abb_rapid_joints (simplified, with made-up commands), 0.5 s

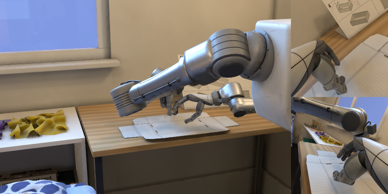R joints 43 26 -70 103 11 -25 59, 558 164 829, 8 58 -81, 59 63 51, 43, tips 15 29 132, 25 89 135, 6 89 135, -11 89 131. L joints 47 44 -55 95 42 -52 44, 729 154 796, 1 -15 -99, -95 32 -6, 20, tips 15 -20 122, 19 -67 118, 7 -47 80, -11 -43 71. Torso joints 675. Base. Camera -709 713 1305, 92 -28 -27, -29 -96 -1
T_ROB_R: MoveAbsJ [43.2,25.7,-70.1,103.4,10.7,-25.5,58.7], v10, fine, tool0;
T_ROB_R: g_MoveTo 43.3;
T_ROB_R: Set_thumb [15.2,29.2,132.3];
T_ROB_R: Set_index [24.7,88.6,135.5];
T_ROB_R: Set_middle [6.3,88.8,135.1];
T_ROB_R: Set_ring [-10.9,89.2,131.3];
T_ROB_L: MoveAbsJ [46.7,43.5,-55.4,94.7,42.2,-51.9,44.4], v10, fine, tool0;
T_ROB_L: g_MoveTo 20.2;
T_ROB_L: Set_thumb [14.8,-20.4,122.0];
T_ROB_L: Set_index [19.1,-66.6,117.7];
T_ROB_L: Set_middle [6.7,-47.0,80.0];
T_ROB_L: Set_ring [-10.7,-43.4,71.0];
Set_torso [674.8];
Set_base [0.0,0.0,0.0];

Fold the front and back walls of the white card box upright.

T_ROB_R: MoveAbsJ [43.0,25.6,-70.1,103.6,10.4,-25.5,58.5], v10, fine, tool0;
T_ROB_R: g_MoveTo 59.0;
T_ROB_R: Set_thumb [12.2,13.2,134.3];
T_ROB_R: Set_index [24.7,88.8,135.5];
T_ROB_R: Set_middle [6.3,88.9,135.1];
T_ROB_R: Set_ring [-10.9,89.1,131.3];
T_ROB_L: MoveAbsJ [47.3,43.4,-55.5,94.2,43.6,-52.1,43.8], v10, fine, tool0;
T_ROB_L: g_MoveTo 26.9;
T_ROB_L: Set_thumb [15.0,-20.5,122.6];
T_ROB_L: Set_index [16.1,-80.6,123.7];
T_ROB_L: Set_middle [6.7,-47.0,80.1];
T_ROB_L: Set_ring [-10.7,-43.4,71.8];
Set_base [0.0,0.1,0.0];
